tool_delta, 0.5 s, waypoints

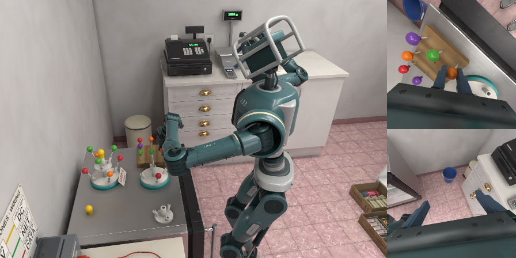R 253 594 1741, -63 75 22, 1 -27 96, 110. L -144 867 1199, -27 94 19, 52 31 -79, 24. Base. Camera 943, 0 53 85, 100 -1 0

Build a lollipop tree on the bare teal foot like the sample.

R500500500 L495487458500500500494 B500500500
